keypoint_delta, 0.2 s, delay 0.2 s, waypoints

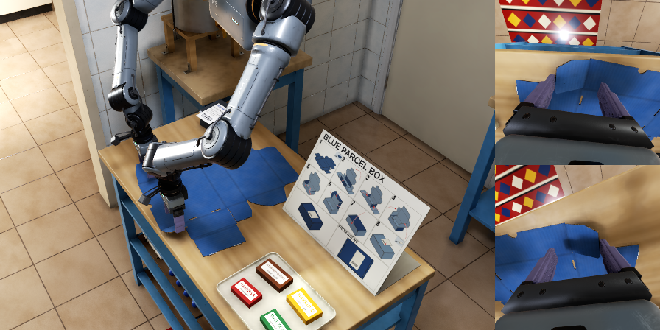R -347 1227 1417, 0 100 0, -43 0 90, 81. L -228 1228 1171, 0 100 0, -44 0 90, 81. Base. Camera 1282, 0 65 76, 100 0 0

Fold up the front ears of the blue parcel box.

R476513554520470452526517439 L525513448478468547472516561 B500500500
